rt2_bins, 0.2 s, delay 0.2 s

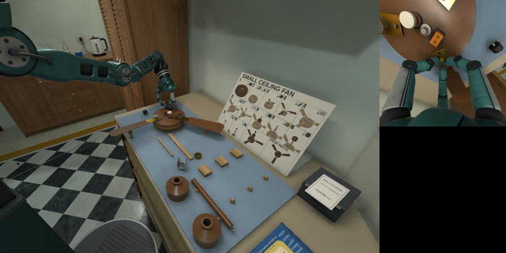R 624 -51 88, 0 0 -100, 39 92 0, 17, tips 0 -17 151, 14 8 151, -15 8 151. Base. Camera -99 -572 566, 72 39 -58, 46 -89 -2

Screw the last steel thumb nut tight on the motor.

0 128 128 128 128 128 128 251 128 128 128 128 128 128 128 128 128 128 128 128
